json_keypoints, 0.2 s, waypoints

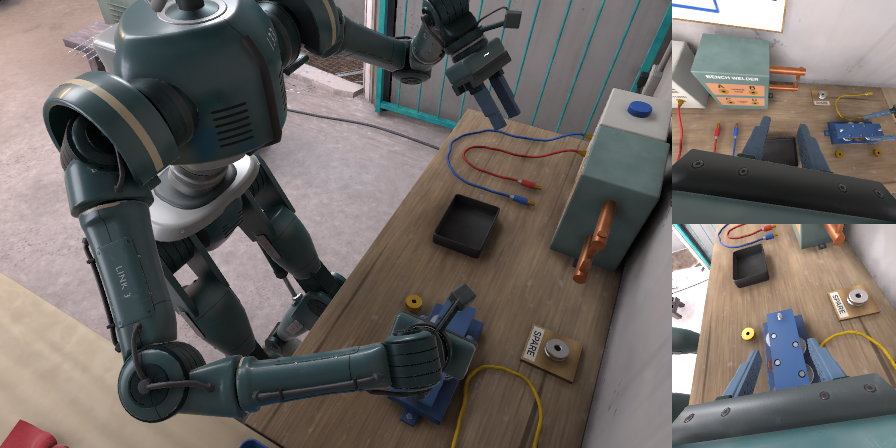R 514 -81 93, 0 71 -71, 100 1 1, 64. L 461 250 280, 69 -14 -71, -20 -98 0, 38. Base. Camera 596 -517 768, -37 59 -72, 86 52 -2
{"right": {"points": [514.0, -166.6, 177.4, 471.6, -81.9, 92.4, 555.9, -81.1, 93.1]}, "left": {"points": [378.3, 266.5, 365.2, 455.2, 221.7, 279.7, 466.8, 278.3, 279.9]}, "base": [0.0, 0.0, 0.000]}

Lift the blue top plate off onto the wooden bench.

{"right": {"points": [515.3, -166.0, 156.0, 471.8, -82.3, 70.7, 556.1, -80.8, 70.8]}, "left": {"points": [378.5, 266.5, 365.2, 455.3, 221.7, 279.6, 466.9, 278.3, 279.9]}, "base": [-0.1, 0.0, 0.000]}
